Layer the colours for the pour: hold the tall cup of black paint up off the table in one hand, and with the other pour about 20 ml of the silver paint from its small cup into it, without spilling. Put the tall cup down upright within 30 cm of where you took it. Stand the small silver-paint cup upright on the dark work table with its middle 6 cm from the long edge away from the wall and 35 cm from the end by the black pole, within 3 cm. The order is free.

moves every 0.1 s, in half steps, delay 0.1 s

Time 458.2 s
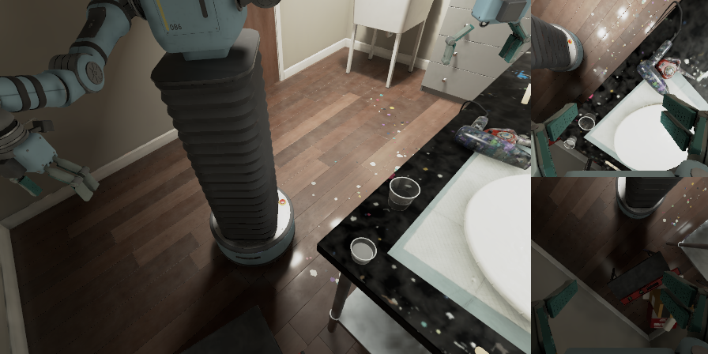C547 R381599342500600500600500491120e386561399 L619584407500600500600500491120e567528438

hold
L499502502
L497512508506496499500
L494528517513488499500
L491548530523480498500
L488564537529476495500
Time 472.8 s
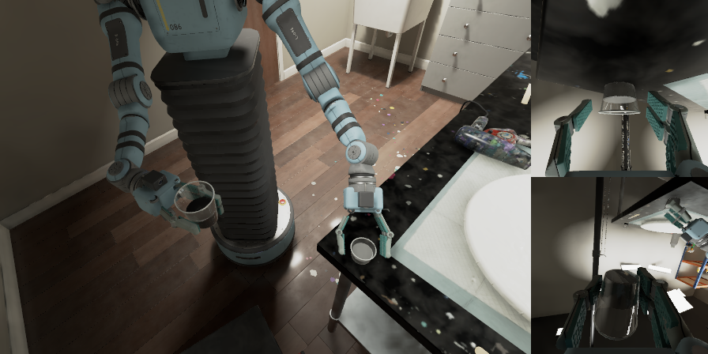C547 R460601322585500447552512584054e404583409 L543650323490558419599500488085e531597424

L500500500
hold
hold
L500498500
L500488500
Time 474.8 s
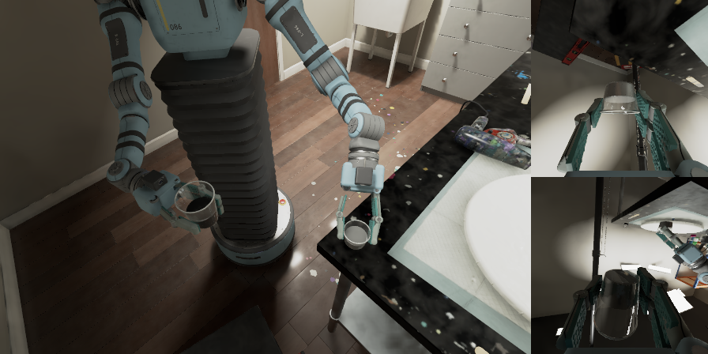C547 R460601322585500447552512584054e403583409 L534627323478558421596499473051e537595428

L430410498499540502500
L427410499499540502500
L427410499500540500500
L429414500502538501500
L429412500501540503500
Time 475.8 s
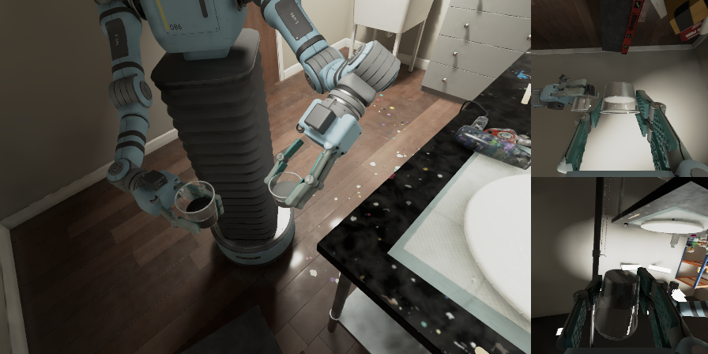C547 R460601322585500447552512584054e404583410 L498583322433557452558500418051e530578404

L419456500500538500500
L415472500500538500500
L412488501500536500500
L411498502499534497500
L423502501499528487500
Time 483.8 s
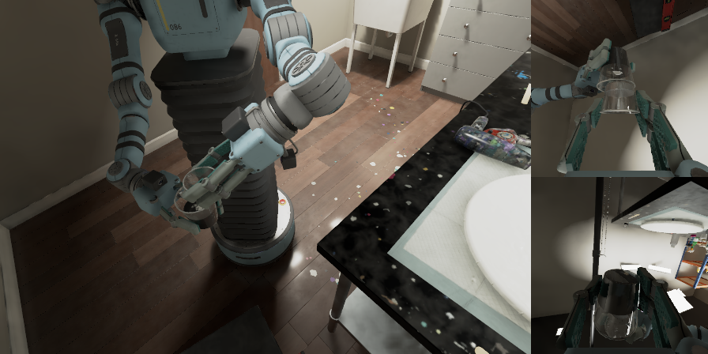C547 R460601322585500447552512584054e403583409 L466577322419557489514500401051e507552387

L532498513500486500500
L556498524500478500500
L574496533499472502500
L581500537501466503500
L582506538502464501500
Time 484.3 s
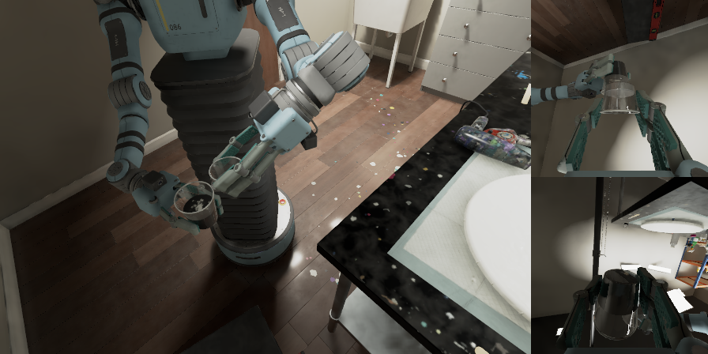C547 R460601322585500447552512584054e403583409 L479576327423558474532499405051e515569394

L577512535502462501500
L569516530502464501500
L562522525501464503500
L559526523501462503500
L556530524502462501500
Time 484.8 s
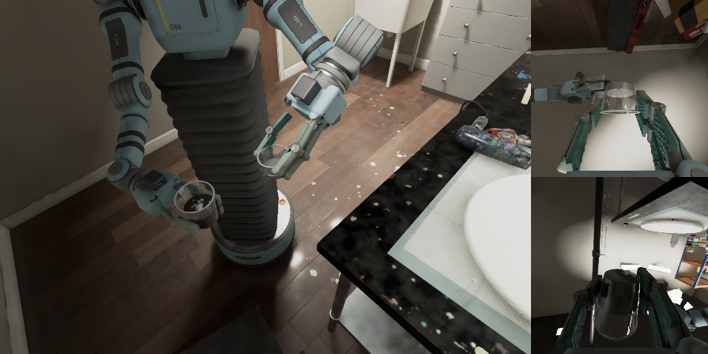C547 R460601322585500447552512584054e403583409 L498580335436557448563500422051e535582411

L553530524500464500500
L554530523500464500500
L554530523500462500500
L554530523502462501500
L554530523502462501500
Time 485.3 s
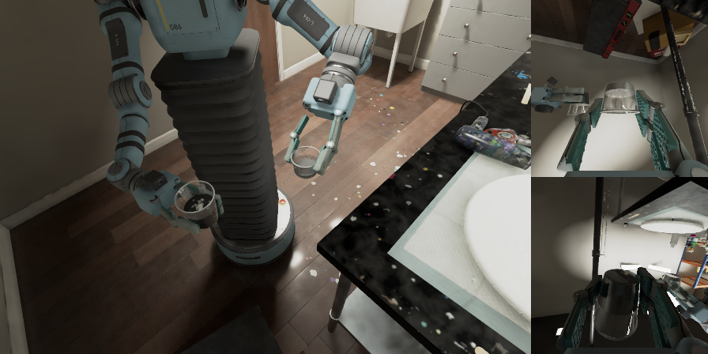C547 R460601322585500447552512584054e403583409 L512588341458557430586500448051e550584430

L556532524500462500500
L556532524501462498500
L558532525501462498500
L561532527500460500500
L564536529500460500500
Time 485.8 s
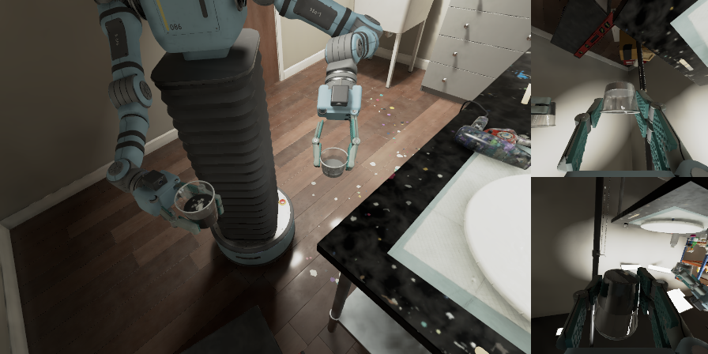C547 R460601322585500447552512584054e403583409 L527596347484557420598500480051e561577445

L567538529502460501500
L570538531503460499500
L577540532501460498500
L582542536501460498500
L585546538500460500500
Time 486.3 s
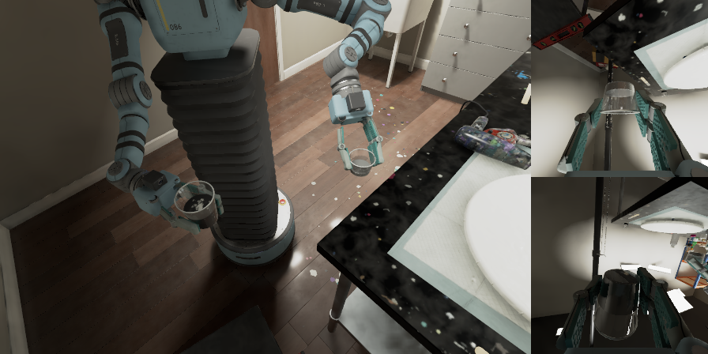C547 R460601322585500447552512584054e403583409 L544607355512557419599500514051e567566453

L593550540501458498500
L596550543501460498500
L600552545503462499500
L599552546503464499500
L599552546501466498500
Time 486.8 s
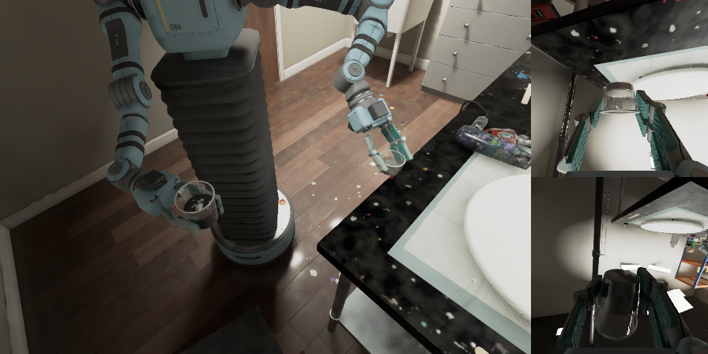C547 R460601322585500447552512584054e403583409 L567620365537557427589501545051e569561457

L599554546501466498500
L599554546501466498500
L591556544501470498500
L573568535501476498500
L546578525500482500500
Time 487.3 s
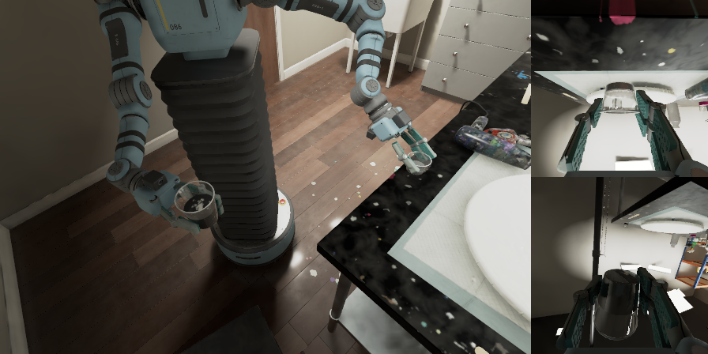C547 R460601322585500447552512584054e403583409 L591634376554557438575500566051e566569462

L520570513
L505552508
L500538504
L498530503503498499500
L497518501
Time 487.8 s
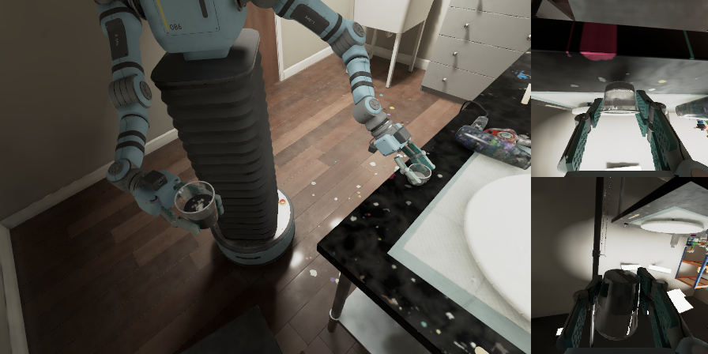C547 R460601322585500447552512584054e404583409 L595649378558557441571500570051e556586465

L499506502
hold
hold
L500500500500500500534
hold
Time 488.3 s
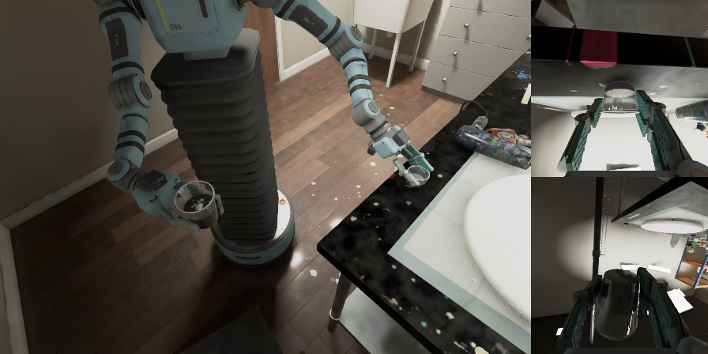C547 R460601322585500447552512584054e403583409 L595650378558557442571500571051e555588464

hold
hold
hold
hold
L498498503
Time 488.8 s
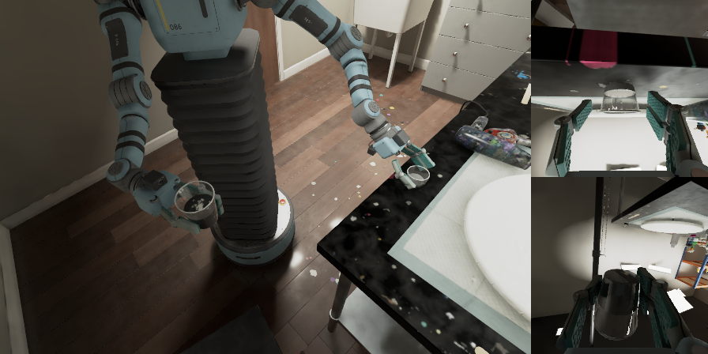C547 R460601322585500447552512584054e403583409 L595650378558557442571500570085e555588464

L490488512
L479476522
L462462537
L446448544500502500507
L429440533501508503500
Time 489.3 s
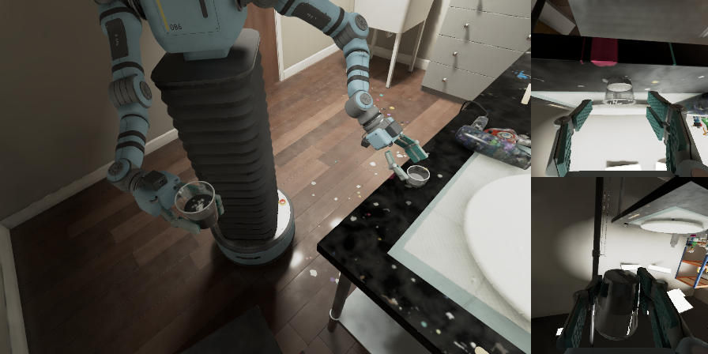C547 R460601322585500447552512584054e403583409 L589644384558557442571500571085e559582468

L415438514501516503500
L408444488502522504500
L407450467503528502500
L408452455502530504500
L406450454502530504500
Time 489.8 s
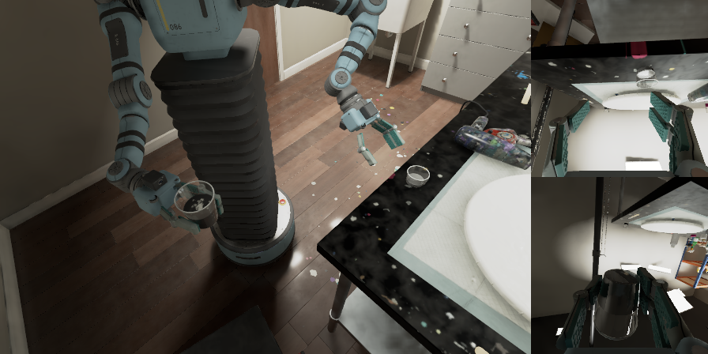C547 R460601322585500447552512584054e403583409 L567630383546560434582500557092e568565465

L406450454502532504500
L408452455502532504500
L403450455501532506500
L405450456500532504500
L404450453500532504500
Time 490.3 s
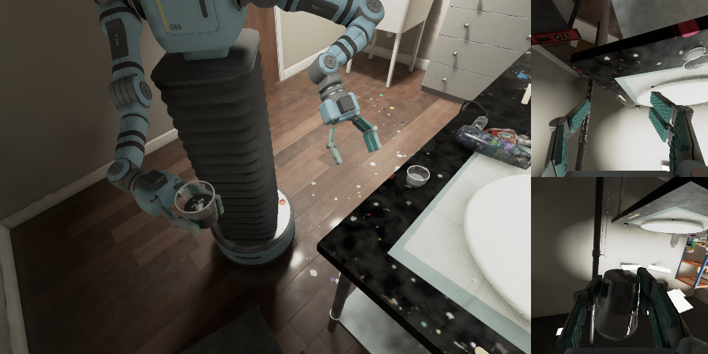C547 R460601322585500447552512584054e404583409 L543617371525563427594502534092e566570461

L406452454500532504500
L401450454501532506500
L401450454501532506500
L403450455501532506500
L405450456500532504500
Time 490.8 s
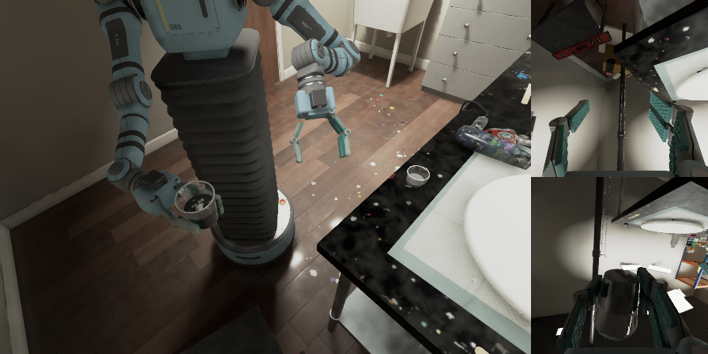C547 R460601322585500447552512584054e404583410 L520605360503565424600505508092e550593450

L403448455500532504500
L404448457502532504500
L405450459502532504500
L407450460501530506500
L407450460501530506500
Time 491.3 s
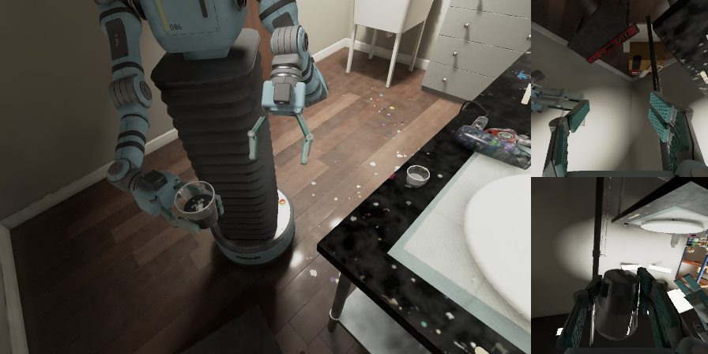C547 R460601322585500447552512584054e404583410 L495592348480566428598508480092e524601425

L409450461501530506500
L413452461502528504500
L420456465501526503500
L439466473500520504500
L461478482500512504500
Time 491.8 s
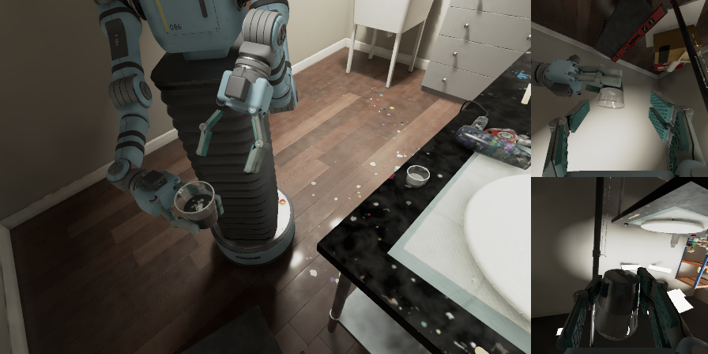C547 R460601322585500447552512584054e404583410 L472580337460567437589511456092e501593407

L482488491499506502500
L493494496
L498498499
hold
hold
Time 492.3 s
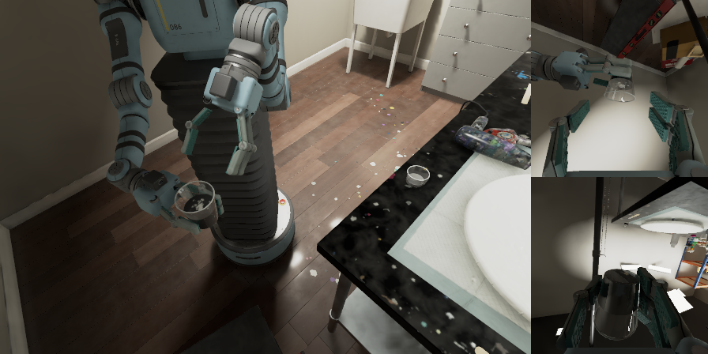C547 R460601322585500447552512584054e403583409 L468577335457566439587512452092e497589404

L492512490
L482526476
L473542464
L468548458500500500500
L470544462
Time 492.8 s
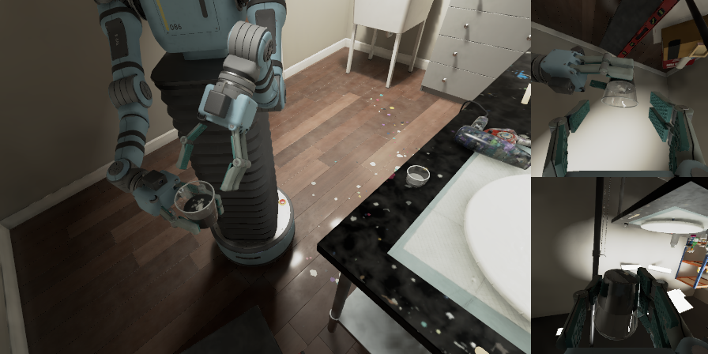C547 R460601322585500447552512584054e404583409 L465584330457567439587512452092e494590404

L478532472
L485526479
L486522484
L492512490
hold
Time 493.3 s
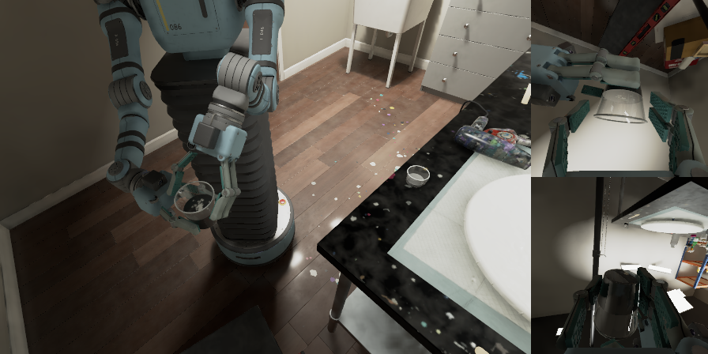C547 R460601322585500447552512584054e404583409 L459591323457567439587512452092e489590405

L500500500
L499500502499500502470
hold
L502500501500500500500
hold
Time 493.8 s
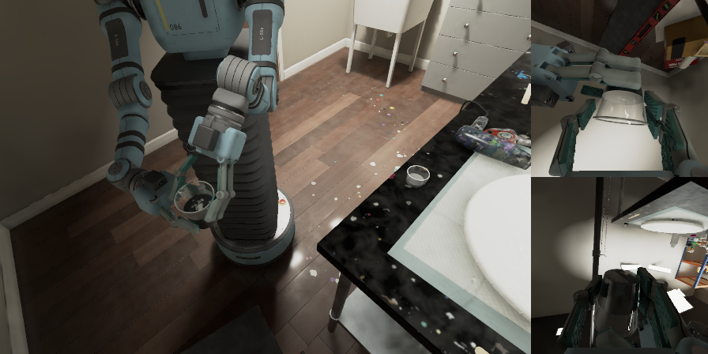C547 R460601322585500447552512584054e403583409 L459591322457566439587512452067e489590405

hold
hold
hold
hold
R500498500499500502530
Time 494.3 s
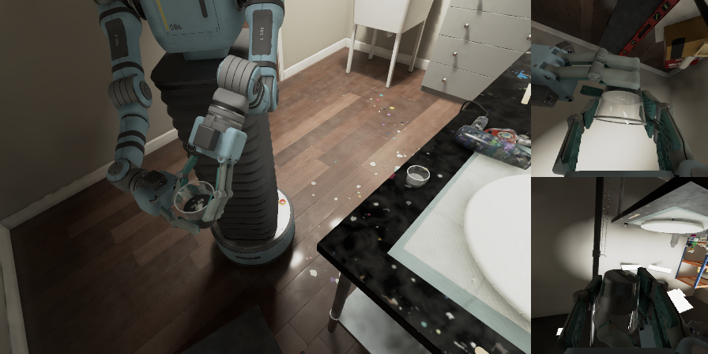C547 R460601322585500447552512584054e403583410 L459591322457566439587512452065e489590405

hold
R500498500500500500500 L499500502500500500497
hold
hold
L500498500
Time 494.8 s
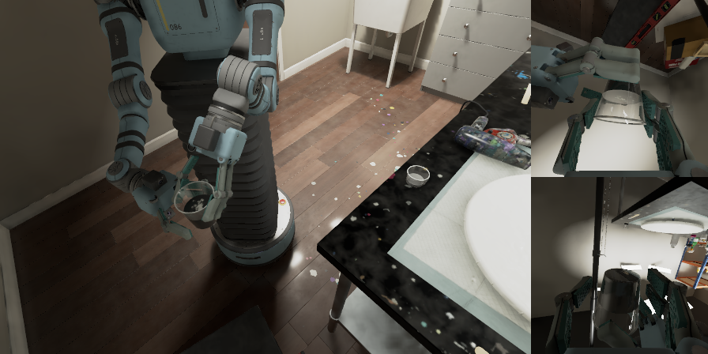C547 R460600322585500447552512584084e404582409 L459592323457566439587512452064e489590405

R491500506
R477500514
R458500528
R440500542
R436500545 L508502503500498500500
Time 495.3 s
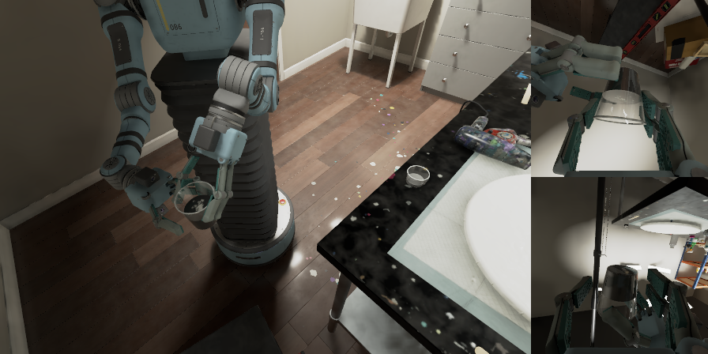C547 R454600326585501447553512584085e402589414 L459592322456566439587512452064e489590405

R447498538 L522508502500496500500
R469498523 L545520500500494500500
L572532499500492500500
R501500503 L592542497500488500500
L601546498500486500500
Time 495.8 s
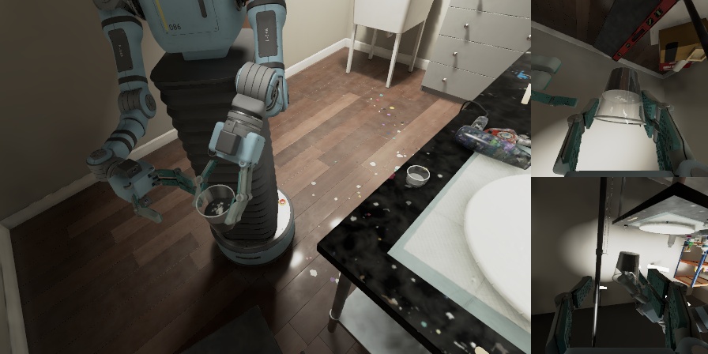C547 R444600332585500447553512584084e397598423 L468596323459566437589513455064e496593407

L605548499500486500500
L604546500500486500500
L603546502501484498500
L603548502501484498500
R500500500 L604548500499486497500
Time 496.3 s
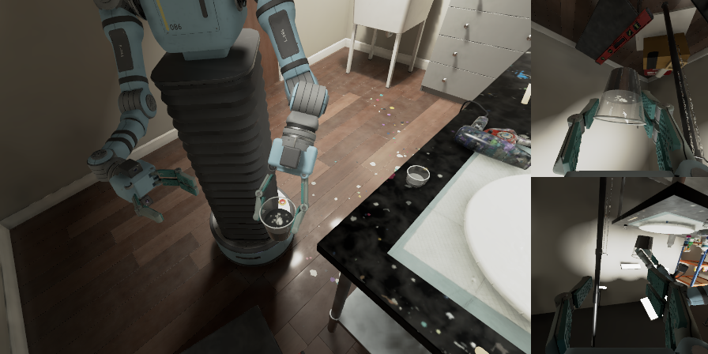C547 R444600332585500447552512584085e396598423 L497609322467566433594513468064e517597415

L605548499499486497500
L607548500500484500500
L604548500500484500500
L603548502499484497500
L602550501499484497500
